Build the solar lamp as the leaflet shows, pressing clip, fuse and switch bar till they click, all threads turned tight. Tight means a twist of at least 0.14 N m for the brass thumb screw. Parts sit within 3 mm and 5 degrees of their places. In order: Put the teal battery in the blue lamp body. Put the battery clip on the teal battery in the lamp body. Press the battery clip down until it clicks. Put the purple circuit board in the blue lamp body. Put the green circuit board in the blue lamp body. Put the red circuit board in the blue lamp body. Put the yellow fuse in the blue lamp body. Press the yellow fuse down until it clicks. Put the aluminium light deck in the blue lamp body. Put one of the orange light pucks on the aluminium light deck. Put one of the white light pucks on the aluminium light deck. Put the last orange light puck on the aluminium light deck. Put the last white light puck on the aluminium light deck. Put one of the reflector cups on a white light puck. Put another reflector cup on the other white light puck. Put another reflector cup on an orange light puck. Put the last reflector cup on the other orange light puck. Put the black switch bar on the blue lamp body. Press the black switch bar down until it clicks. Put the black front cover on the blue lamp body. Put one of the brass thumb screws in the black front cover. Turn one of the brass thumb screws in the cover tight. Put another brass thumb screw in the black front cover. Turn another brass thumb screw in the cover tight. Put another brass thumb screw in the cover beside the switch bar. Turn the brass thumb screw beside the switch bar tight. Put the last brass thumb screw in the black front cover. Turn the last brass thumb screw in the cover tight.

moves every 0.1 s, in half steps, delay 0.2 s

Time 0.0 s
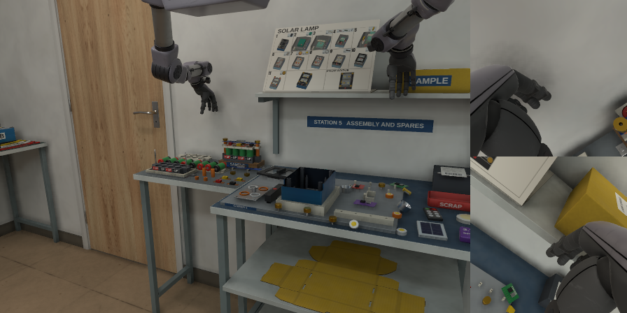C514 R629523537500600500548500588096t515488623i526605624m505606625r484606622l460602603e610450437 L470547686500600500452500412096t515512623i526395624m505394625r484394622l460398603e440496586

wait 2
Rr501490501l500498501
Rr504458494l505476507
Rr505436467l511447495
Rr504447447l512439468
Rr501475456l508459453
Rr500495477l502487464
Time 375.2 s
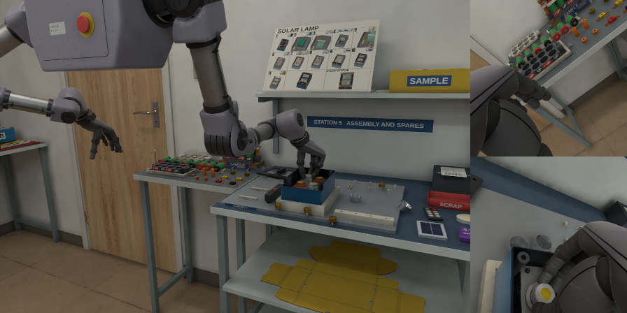C514 R563591547496600502585502552018t514528624i522561625m505561625r488543555l472540551e494542469 L383569564500600500451500413096t515512623i526395624m505394625r484394622l460398603e306500497

hold
Rt502510498
R499500497t501504499i500497499m500499499
Rt500499500i500501500m500501500
hold
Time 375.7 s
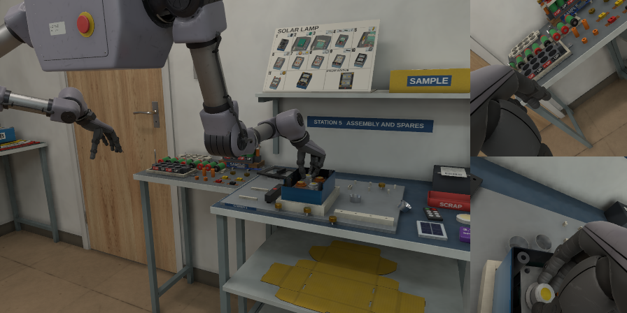C514 R563591547496600502585502552018t514528624i522561625m505561625r488543555l472540551e494542469 L383569564500600500451500413096t515512623i526395624m505394625r484394622l460398603e306500497

Rt500499500i500501500m500501500
Ri500501500m500501500
Rt500498500i500502500m500503500
Rt500495500i501507500m500508500r500499502l500499502
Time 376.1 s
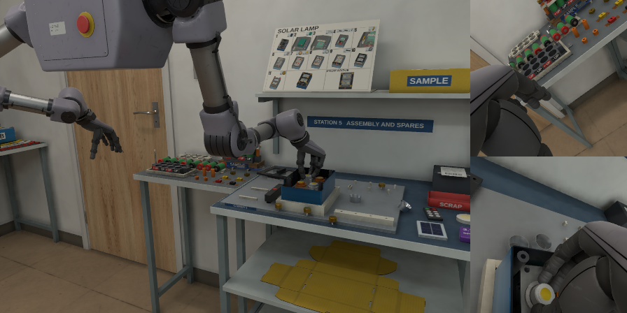C514 R563591546496600502585502552022t514526624i522563625m505563625r488543555l472540551e494542469 L383569564500600500451500413096t515512623i526395624m505394625r484394622l460398603e306500497

Rt500496500r500499505l500499504
Rt501498500r500499506l500499504
Rt501501500i500502500r500499505l500499505
Rr500499505l500499504
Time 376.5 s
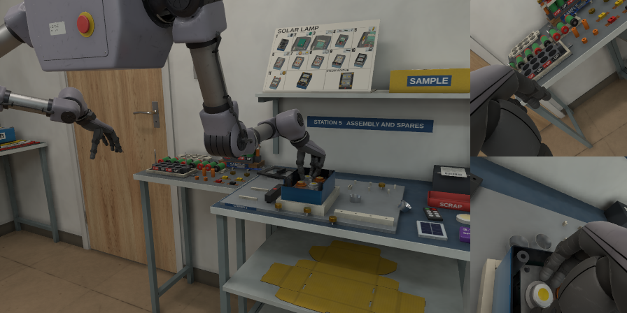C514 R563591546496600502585502552032t514522624i522569625m505570625r488542560l473539554e494542469 L383569564500600500451500413096t515512623i526395624m505394625r484394622l460398603e306500497

Rr500499504l500499504
Rr500499503
hold
Rr500500501
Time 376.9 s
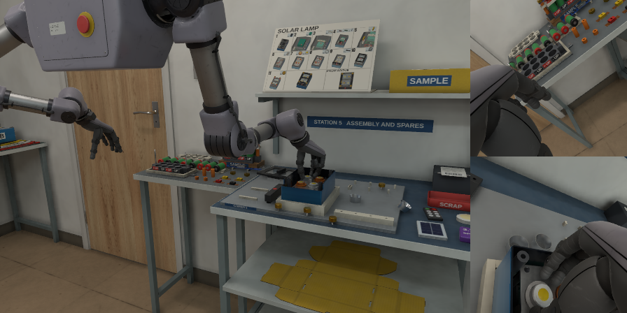C514 R563591546496600502585502552032t515523624i523570625m505571625r489540565l473538559e494542469 L383569564500600500451500413096t515512623i526395624m505394625r484394622l460398603e306500497

R500478500
R500452500t500498500i500502500m500501500
R513442495500494500500t500495500i501506500m500505500
R531452486500488500500t500492500i501508500m500508500
R558470473499478497500
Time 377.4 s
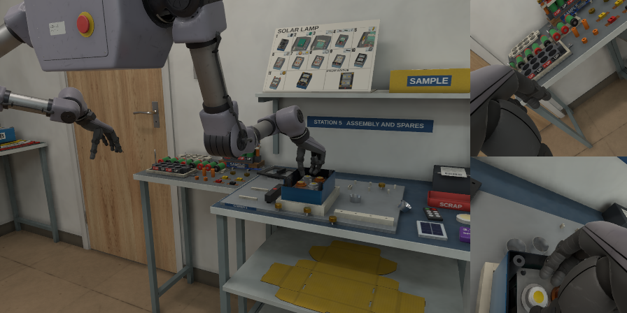C514 R563585546496600502585502553033t515523624i523571625m505571625r489540566l473538559e494542469 L383569564500600500451500413096t515512623i526395624m505394625r484394622l460398603e306500497

R578488463499468497500
R589500454499464497500
R594504453499462497500
R585528457501466498500
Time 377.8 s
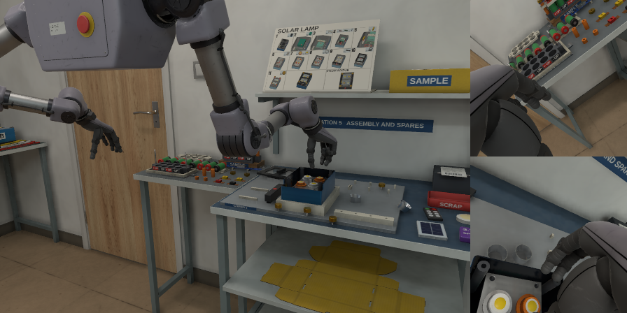C514 R576580540498600500574502567047t515516624i523578625m505578625r489540566l473538559e509540461 L382569564500600500451500413096t515512623i526395624m505394625r484394622l460398603e306499497

R573558464501470498500
R562578468501474498500
R559582471501476498500
R544556479501484498500
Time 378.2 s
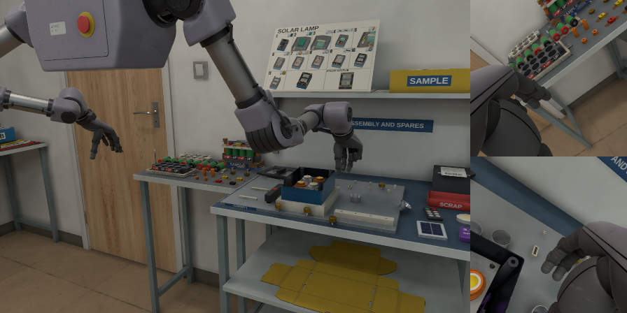C514 R592588532499600500557501582048t515516624i523578625m505579625r489540566l473538559e523535456 L383569564500600500451500413096t515512623i526395624m505394625r484394622l460398603e306500497

R519524489
hold
hold
R501518503
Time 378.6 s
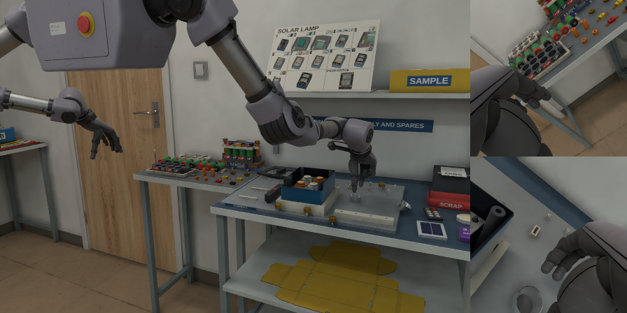C514 R599597529499600500549500587048t515516624i523578625m505579625r489540566l473538559e527532458 L383569564500600500451500413096t515512623i526395624m505394625r484394622l460398603e306500497

R500534504498498499500
R498536504
R499528502
R500524500
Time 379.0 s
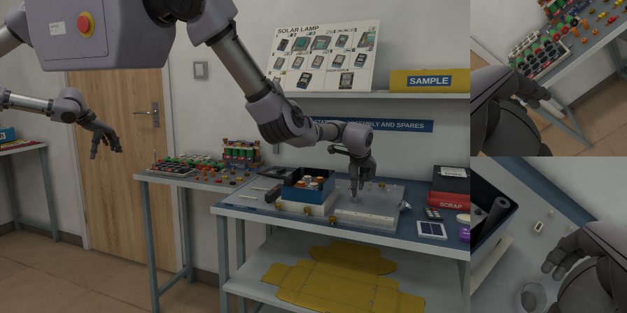C514 R599601529500600499548501588048t515516624i523578625m505579625r489540566l473538559e527531461 L383569564500600500451500413096t515512623i526395624m505394625r484394622l460398603e306500497

R500520500
hold
hold
R500500500
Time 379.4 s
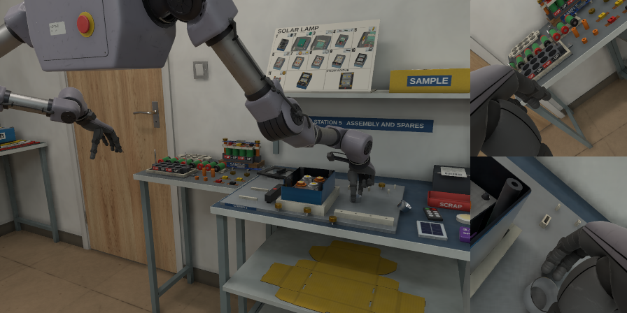C514 R599606529500600499548501588048t515516624i523578625m505579625r489540566l473538559e527530463 L383569564500600500451500413096t515512623i526395624m505394625r484394622l460398603e306500497

Rt500504500i500497500m500497500
Rt500506500i500495500m500496500
Rm500496500
Rt500504500i500496500m500496500
Rt500504500i500496500m500496500
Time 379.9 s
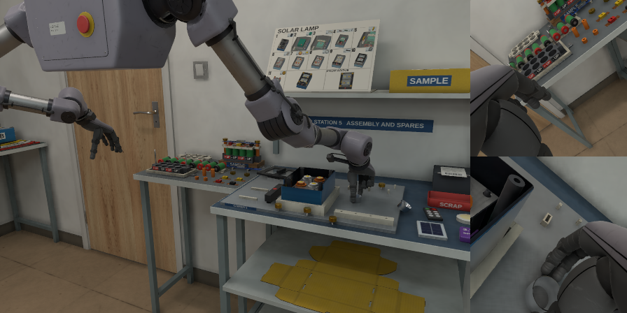C514 R599606529500600499548501588041t515520624i523575625m505576625r489540566l473538559e527530463 L383569564500600500451500413096t515512623i526395624m505394625r484394622l460398603e306500497

Ri500496500m500496500
Rt500504500i500496500m500496500
Rt500504500i500496500m500496500
Rt500499500i500501500m500496500
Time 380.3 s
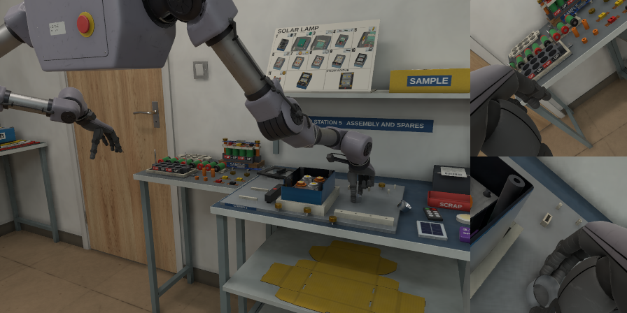C514 R599606529500600499548501588033t515523624i523571625m505571625r489540566l473538559e527530463 L383569564500600500451500413096t515512623i526395624m505394625r484394622l460398603e306500497

Rt500503499i500499500m500499500
Rt501508498i500497499m500499499r500500498l500500498
Rt501511498i500496499m500499499r500500497
Ri500496499m500497499l500500497
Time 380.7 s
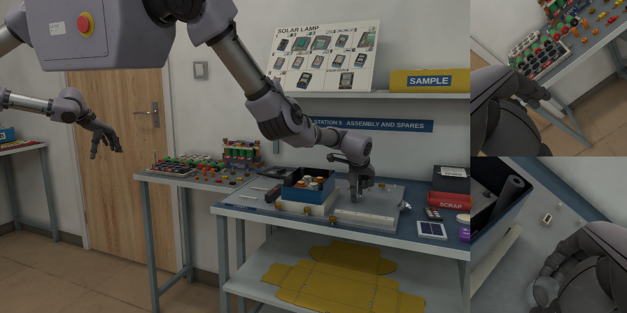C514 R599606529500600499548501588031t515524624i523570625m505570625r489540566l473538559e527530463 L383569564500600500451500413096t515512623i526395624m505394625r484394622l460398603e306500497

Rt500508499m500496499r500500497
Ri500495499r500500497l500500498
Rl500500498
Rr500500497l500500498
R496486498
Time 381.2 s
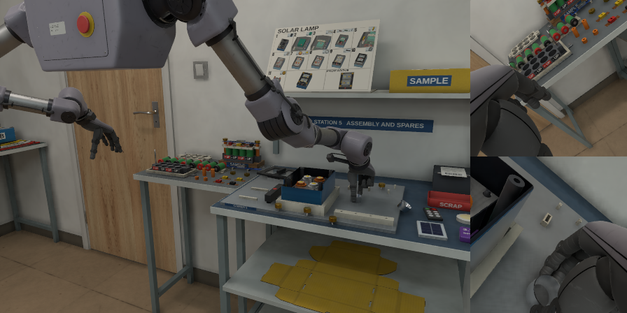C514 R599606529500600499548501588030t515525624i523570625m505570625r489540561l473538556e527530463 L383569564500600500451500413096t515512623i526395624m505394625r484394622l460398603e306500497

R489460499500502500500t501508498r500501497l500501498
R477436498500506500500
R460424496500508500500
R447418494500510500500r500501498l500501498
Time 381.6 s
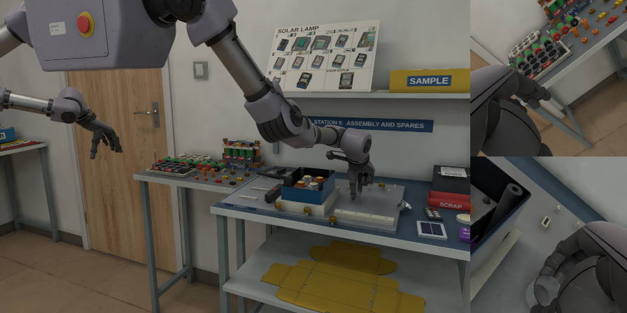C514 R598601529500600499549501587030t514525624i523570625m505570625r488541558l473538554e525533458 L383569564500600500451500413096t515512623i526395624m505394625r484394622l460398603e306500497

R441416493501512503500
R436428495501514503500
R427448495499516502500
R414476494498516504500
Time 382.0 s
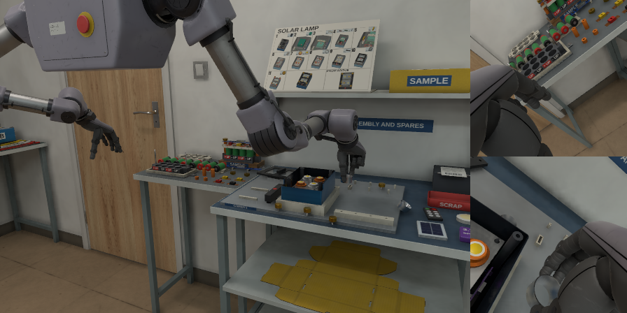C514 R587584528500600500556500583030t515525624i523570625m505570625r488542556l472539551e518538447 L383569564500600500451500413096t515512623i526395624m505394625r484394622l460398603e306500497

R403498493498518504500
R412522493499518502500
R434544494499514502500
R463546498
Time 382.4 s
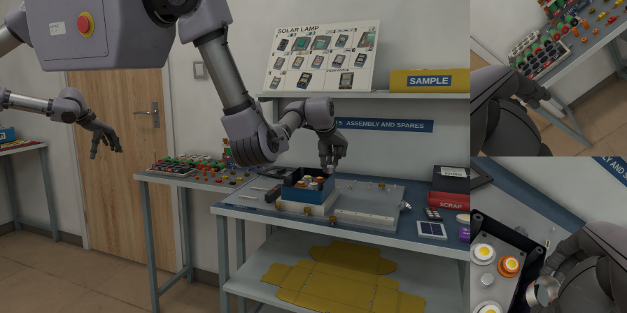C514 R570580526499600499565501576030t515525624i523570625m505570625r488542556l472539551e503544445 L383569564500600500451500413096t515512623i526395624m505394625r484394622l460398603e306500497

R487524500
R497508501
R500500500500500500500
R500500500
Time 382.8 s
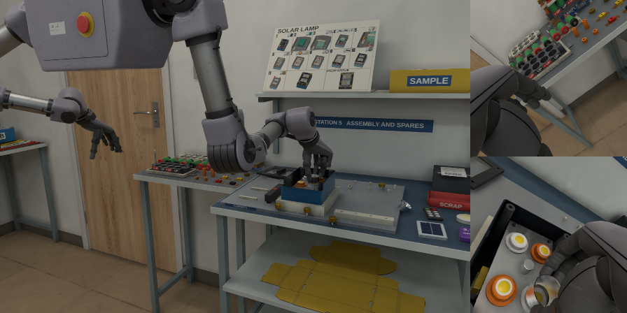C514 R563587526498600499569502573030t515525624i523570625m505570625r488542556l472539551e497546445 L383569564500600500451500413096t515512623i526395624m505394625r484394622l460398603e306500497

R500502500
R503504499500502500500t502508499r500501500l500501499
R503504499
hold
R500504500
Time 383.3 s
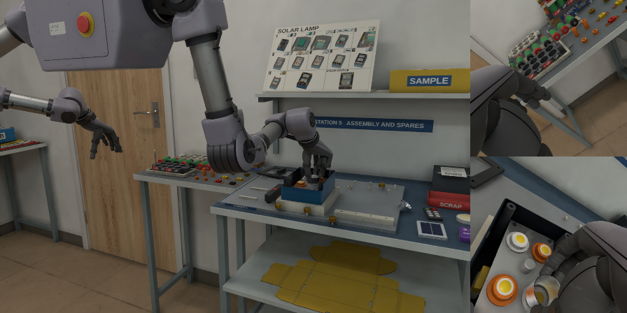C514 R563587525498600499569502572030t515525624i523570625m505570625r488543556l472540551e497546445 L383569564500600500451500413096t515512623i526395624m505394625r484394622l460398603e306500497

R500506500
R500510500
R500510500
R500510500
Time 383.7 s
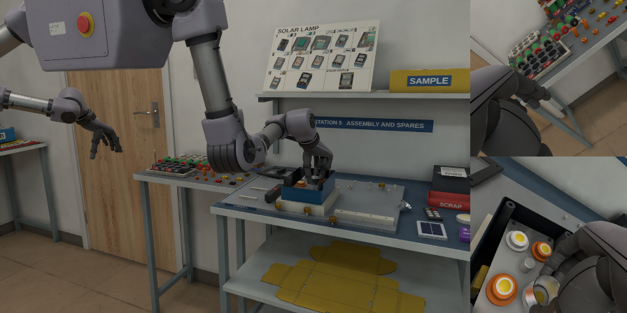C514 R563588526498600499569502572030t516525625i523570625m505570625r488543556l472540550e497546445 L383569564500600500451500413096t515512623i526395624m505394625r484394622l460398603e306500497

R500510500
hold
hold
R500500500500500500500
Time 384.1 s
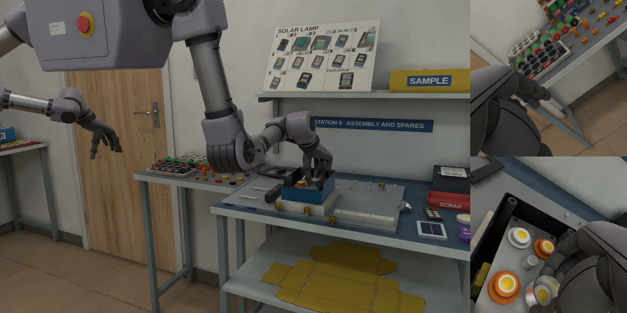C514 R563590526498600499569502572030t516525625i523570625m505569625r488543556l472540550e497546445 L383569564500600500451500413096t515512623i526395624m505394625r484394622l460398603e306500497

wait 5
R498500499t500505499i500498500m500498500
Rt500501500i500499500m500499500
Rt500499500i500501500m500501500
hold
Rt500499500i500501500m500501500
Rt500499500i500501500m500501500
Rt500496500i500504500m500504500
hold
Rt500496500r500499503l500499503
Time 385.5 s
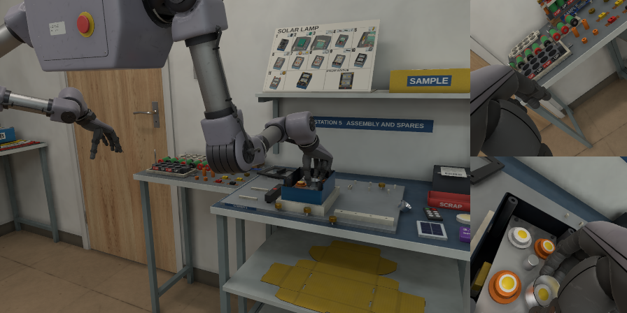C514 R563590525498600499569502572034t515522625i523571625m505571625r488543556l472540550e496546445 L383569564500600500451500413096t515512623i526395624m505394625r484394622l460398603e306500497

Rr500497506l500499504
Rt500499500r500497507l500499505
Rr500498506l500499505
Rr500500505l500499504
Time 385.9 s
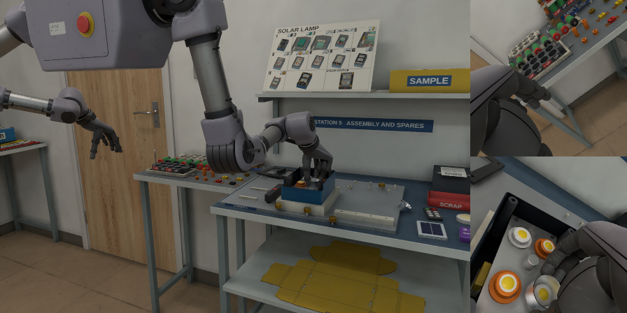C514 R563590525498600499569502572041t515518625i523575625m505575625r488541560l472539553e496546445 L383569564500600500451500413096t515512623i526395624m505394625r484394622l460398603e306500497

Rl500499504
Rl500499502
R500494500
R501478498
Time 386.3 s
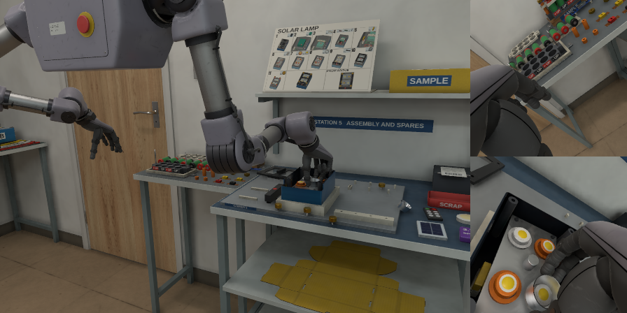C514 R563590526498600499569502572042t515518625i523575625m505575625r489540566l473538559e496546445 L383569564500600500451500413096t515512623i526395624m505394625r484394622l460398603e306500497

R501462498t500498500i500503500m500503500
R500454500t500497500i500504500m500504500
R499460502
R499478502
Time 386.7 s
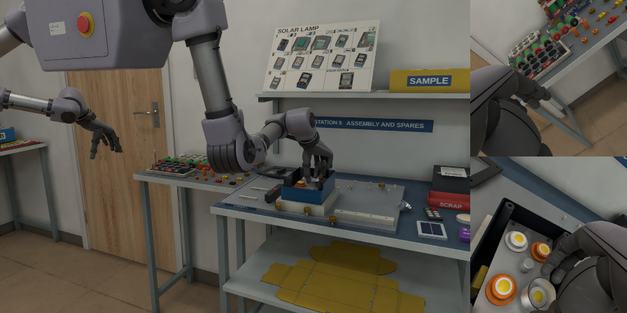C514 R563585525499600499569502572044t515518625i523576625m505576625r489540566l473538559e497546445 L383569564500600500451500413096t515512623i526395624m505394625r484394622l460398603e306500497

hold
hold
hold
B506504500
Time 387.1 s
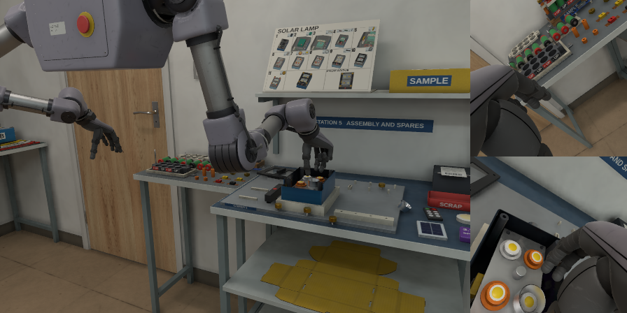C514 R563581525498600499569502572048t515516625i523579625m505579625r489540566l473538559e498545445 L383569564500600500451500413096t515512623i526395624m505394625r484394622l460398603e306500497

B518512500
R500498504 B531521501
B540526501
B541526501
B534522500
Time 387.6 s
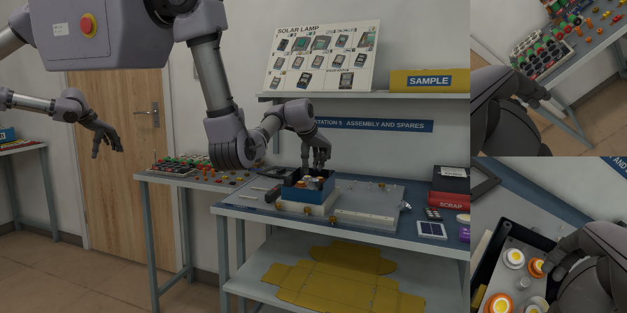C514 R562580535498600499569502572048t515516625i523579625m505579625r489540566l473538559e497545457 L382569574500600500451500413096t515512623i526395624m505394625r484394622l460398603e305500509

B520513500
R500502496500500500500
hold
hold
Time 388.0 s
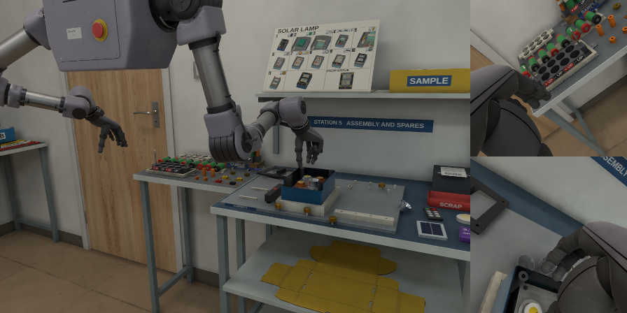C514 R561580551498600499569502572048t515516625i523579625m505579625r489540566l473538559e496545469 L381569590500600500451500413096t515512623i526395624m505394625r484394622l460398603e305499521

hold
R499500502
hold
hold
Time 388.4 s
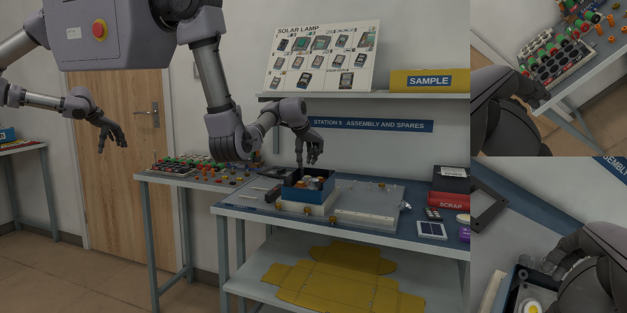C514 R561581549498600499569502572048t515516625i523579625m505579625r489540566l473538559e497545469 L381569588500600500451500413096t515512623i526395624m505394625r484394622l460398603e305500520

hold
R512480508500504500500
R525466517500508500500
R554474535501516498500
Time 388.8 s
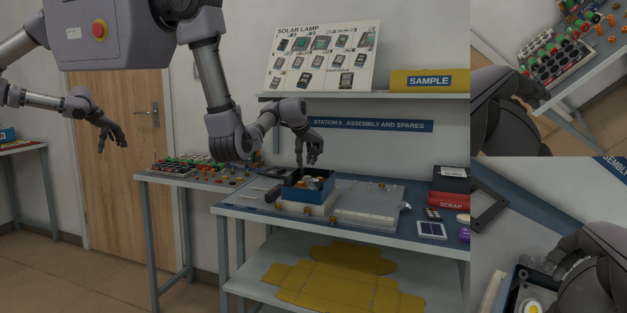C514 R561581549498600499569502572048t515516625i523579625m505579625r489540566l473538559e497545469 L381569588500600500451500413096t515512623i526395624m505394625r484394622l460398603e305500520

R575500548501522498500
R583520554501524498500
R581534553501522498500
R568560544499520497500
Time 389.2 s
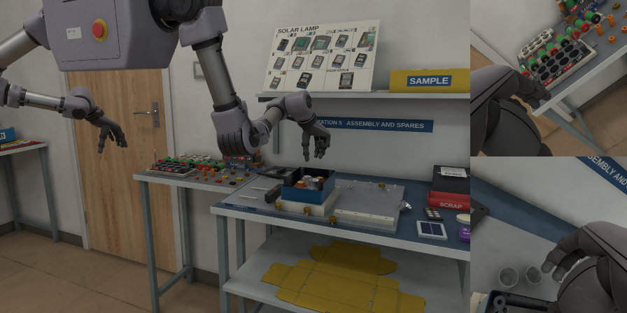C514 R573577557499600500578501563048t515516625i523579625m505579625r489540566l473538559e505542481 L381569588500600500451500413096t515512623i526395624m505394625r484394622l460398603e305500520

R552578534499516497500
R530584521501510498500
R513570511
R504544502
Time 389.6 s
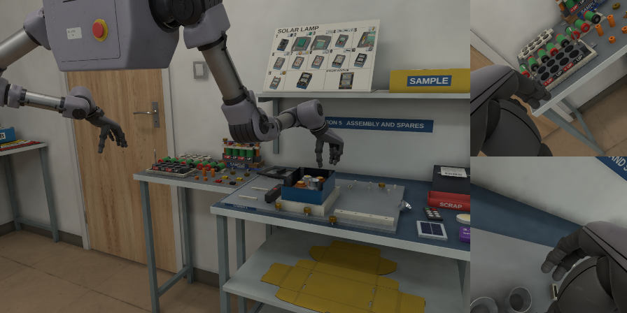C514 R586590566499600500585501553048t515516625i523579625m505579625r489540566l473538559e511536494 L381569588500600500451500413096t515512623i526395624m505394625r484394622l460398603e305500520

hold
hold
hold
R498522499
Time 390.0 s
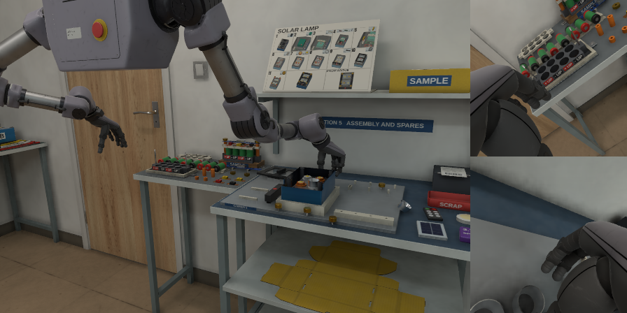C514 R587597566500600500585500552048t515516625i523579625m505579625r489540566l473538559e511535495 L381569588500600500451500413096t515512623i526395624m505394625r484394622l460398603e305500520

R497544501498502499500
R498548499
R500534500
R503518499
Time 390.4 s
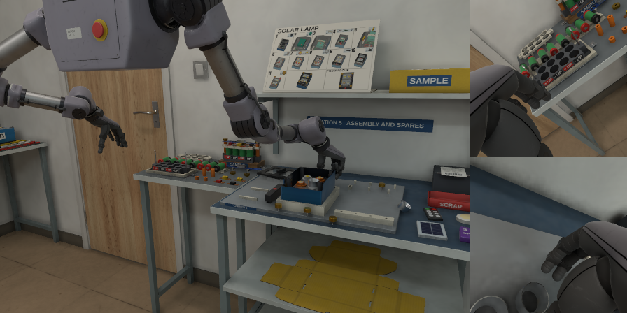C514 R587603566500600499586500551048t515516625i523579625m505579625r489540566l473538559e511534498 L381569588500600500451500413096t515512623i526395624m505394625r484394622l460398603e305500520

hold
hold
hold
Rt500505500i500497500m500497500
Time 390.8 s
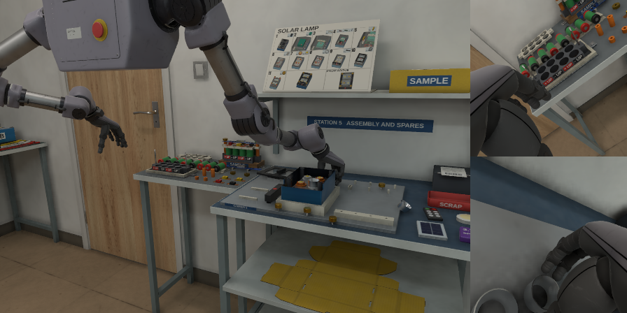C514 R587606566500600500586500551048t515516625i523579625m505579625r489540566l473538559e511534499 L381569588500600500451500413096t515512623i526395624m505394625r484394622l460398603e305500520

Rt500506500i500495500m500495500
Rt500506500
Rt500505500i500495500m500495500
Rt500505500i500495500m500495500
hold
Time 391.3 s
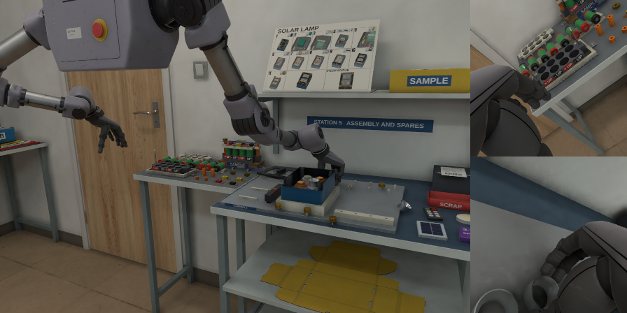C514 R587606566500600500586500551038t515521625i523574625m505574625r489540566l473538559e511534499 L381569588500600500451500413096t515512623i526395624m505394625r484394622l460398603e305500520

Rt500505500i500495500m500495500
Rt500501499i500499500m500499500
Rt500506498i500498499m500498499r500500499
Rt501510497i500497499m500497498r500500497l500500497
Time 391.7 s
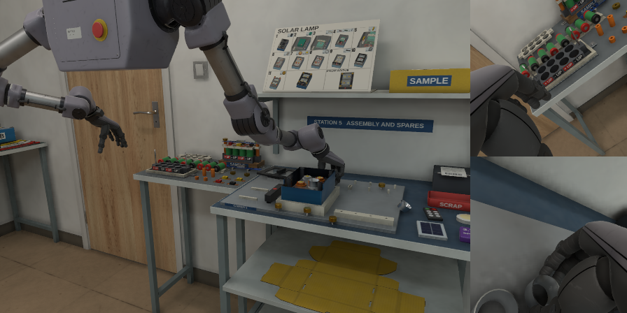C514 R587606566500600500586500551031t515524625i523570625m505570625r489540566l473538559e511534499 L381569588500600500451500413096t515512623i526395624m505394625r484394622l460398603e305500520

Rm500497499
Rt501508499r500500497
Rm500496499r500500497l500500498
Ri500496499l500500498
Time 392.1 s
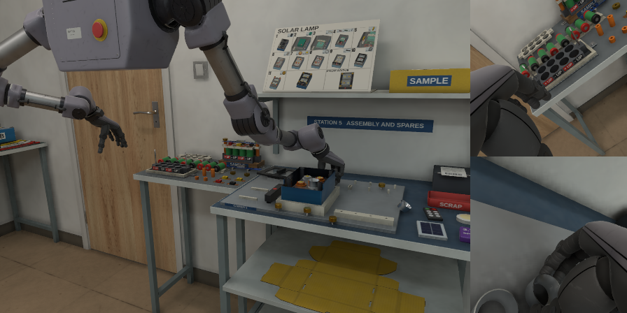C514 R587606566500600499586500551030t515526624i523571625m505571625r489540563l473538556e511534499 L381569588500600500451500413096t515512623i526395624m505394625r484394622l460398603e305500520

Rr500500497l500500498
R498486499
R493460496500502500500r500501497l500501498
R487436489500504500500
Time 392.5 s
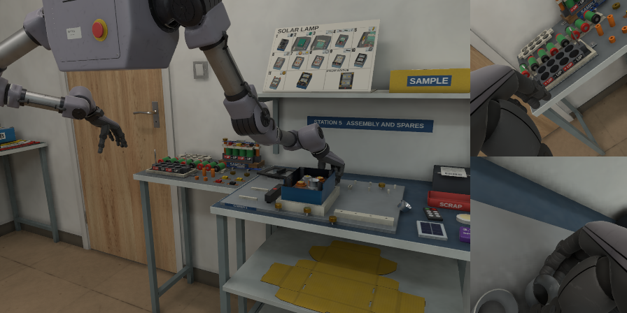C514 R587605566500600499586500551030t515525624i523570625m505570625r489540559l473538554e511534498 L381569588500600500451500413096t515512623i526395624m505394625r484394622l460398603e305500520

R478422481500506500500
R472414475500508500500r500501498l500501498
R467412473500510500500
R459424466500514500500
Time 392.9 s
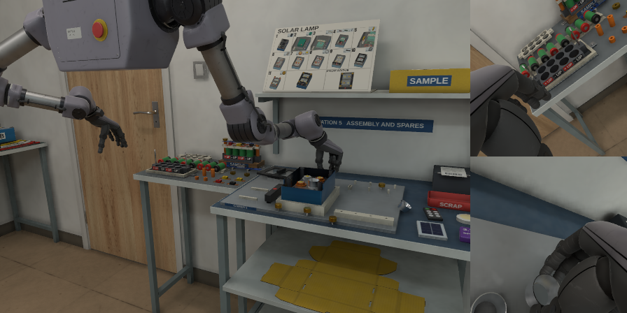C514 R583590563501600500588499548030t515525624i523570625m505570625r488542557l473539552e507539490 L381569588500600500451500413096t515512623i526395624m505394625r484394622l460398603e305500520

R444450455500518500500
R432480447499520502500
R426502442499522502500
R436522449499520502500
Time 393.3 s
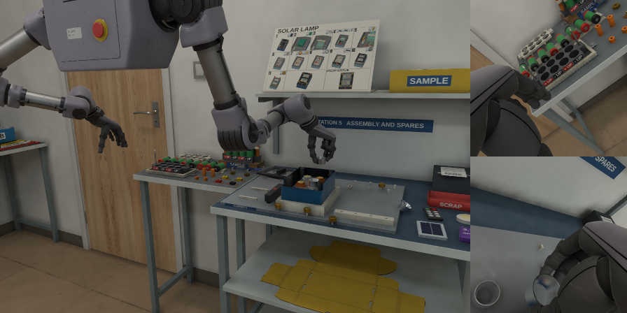C514 R572579554501600500593499537030t515525624i523570625m505570625r488542556l472539551e498543482 L381569588500600500451500413096t515512623i526395624m505394625r484394622l460398603e305500520

R453546464500514500500
R474546481500508500500
R490528493
hold
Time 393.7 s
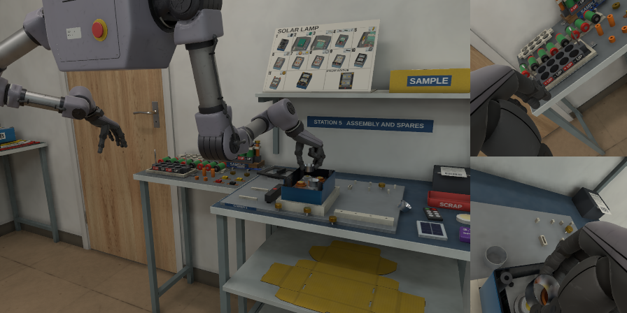C514 R562586546501600500596499527030t515525624i523570625m505570625r488542556l472539551e488546476 L381569588500600500451500413096t515512623i526395624m505394625r484394622l460398603e305500520

hold
hold
R500502500499500502500
R501504498
R503506499501498503500
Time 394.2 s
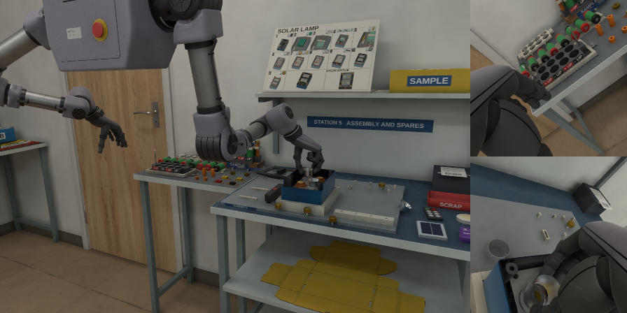C514 R562587546501600500596499527030t515525624i523570625m505570625r488542556l472539551e488546476 L381569588500600500451500413096t515512623i526395624m505394625r484394622l460398603e305500520

R500510500
R500510500
R500510500
R500508500
